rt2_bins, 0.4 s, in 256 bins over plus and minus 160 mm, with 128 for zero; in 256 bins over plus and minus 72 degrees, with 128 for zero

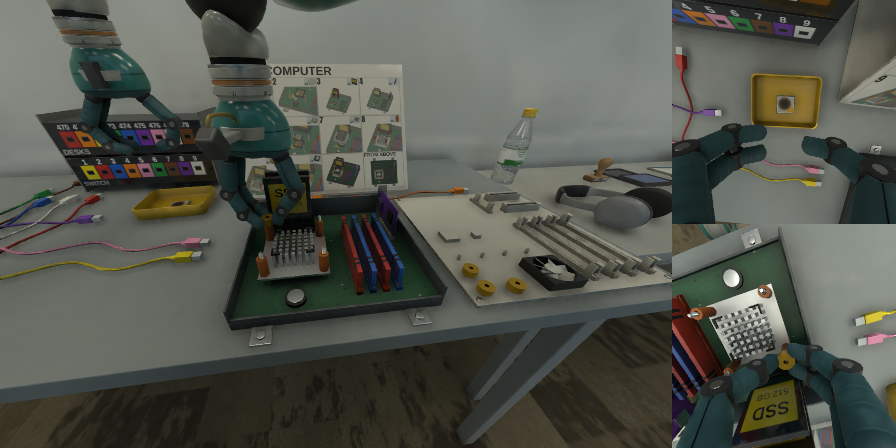R 484 45 71, 1 0 -100, 26 97 0, 8, tips 0 -14 144, 12 11 146, -12 12 145. L 648 263 126, 9 1 -100, 6 -100 -1, 33, tips 0 26 130, 12 -24 131, -12 -25 131. Base. Head -8 33. Camera 196 -13 235, 83 -12 -54, -14 -99 0

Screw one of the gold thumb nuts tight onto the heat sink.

0 127 129 128 129 128 84 242 128 118 133 128 136 131 128 137 131 128 128 128 128 128 128 188 128 128 128 128 128 128 128 128 128 128 128 128 128 128
